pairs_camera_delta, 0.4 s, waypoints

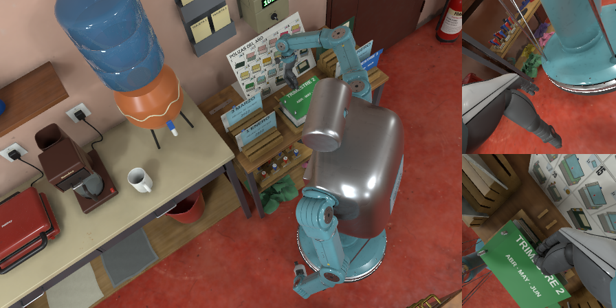R 322 -319 1837, 58 81 -3, -23 20 95, 0, tips 18 53 117, 21 63 127, 4 61 126. L 341 593 1828, 19 59 79, 15 78 -61, 96, tips 15 12 123, 21 -106 124, 4 -106 125. Base. Camera 2327, -17 -47 -87

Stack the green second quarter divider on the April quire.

R: position x=+1 y=+2 z=+4 thumb thumb_x=+1 thumb_y=+7 thumb_z=-4 index index_x=+0 index_y=-6 index_z=-1 middle middle_x=+0 middle_y=-2 middle_z=-1 | L: position x=+0 y=+0 z=+0 thumb thumb_x=+0 thumb_y=+0 thumb_z=+0 | base forward=+0 left=+0 turn_left=+0.0
